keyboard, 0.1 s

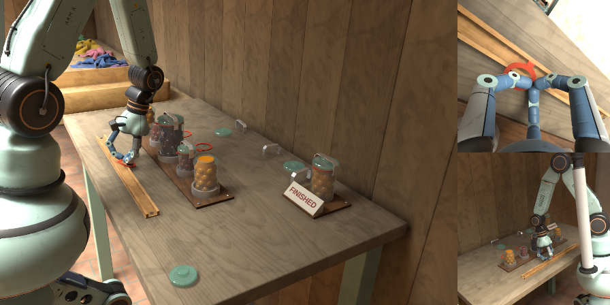R -293 480 978, -29 94 -16, -59 -5 80, 5, tips 0 -12 131, 8 5 132, -9 5 132. Base. Camera 491, 1 42 91, 100 -2 0

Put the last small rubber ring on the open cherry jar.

> d1 r13 w2 i1 l1 x5
